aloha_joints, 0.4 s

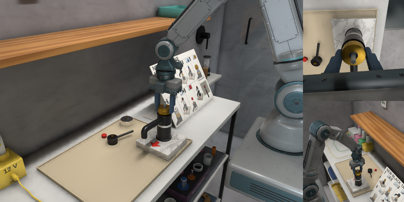R joints -8 18 7 122 -4 40 -75, 456 100 970, 0 0 -100, -100 -4 0, 48. Torso joints 538. Base. Camera 37 789 1378, 52 -74 -43, -82 -57 0
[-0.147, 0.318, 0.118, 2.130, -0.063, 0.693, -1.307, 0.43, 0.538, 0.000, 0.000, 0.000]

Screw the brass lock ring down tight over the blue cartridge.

[-0.354, 0.319, -0.123, 2.129, 0.055, 0.695, -0.450, 0.34, 0.538, 0.000, 0.000, -0.001]
